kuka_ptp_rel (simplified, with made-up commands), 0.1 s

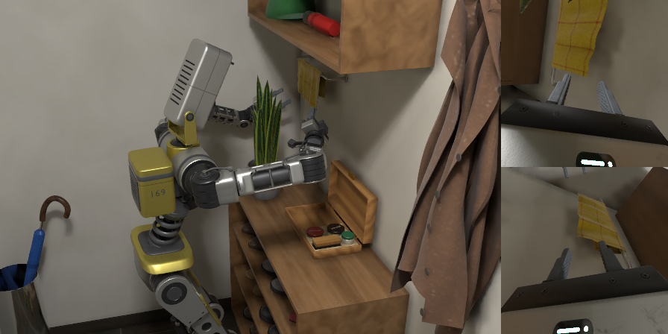R joints 99 16 -109 83 -69 -31 -131, 582 129 387, 50 82 28, -57 7 82, 52. L joints 99 69 -122 69 69 61 -67, 593 434 379, 73 -45 52, 56 -7 -83, 50. Torso joints 405. Base. Camera -353 -1560 1054, 34 85 -41, 93 -37 -1

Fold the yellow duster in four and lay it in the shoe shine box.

R: PTP_REL {A1 -0.13, A2 -1.39, A3 0.32, A4 -1.90, A5 -0.37, A6 0.52, A7 0.76}
L: PTP_REL {A1 0.14, A2 -0.77, A3 0.37, A4 -0.45, A5 0.20, A6 -0.66, A7 0.08}
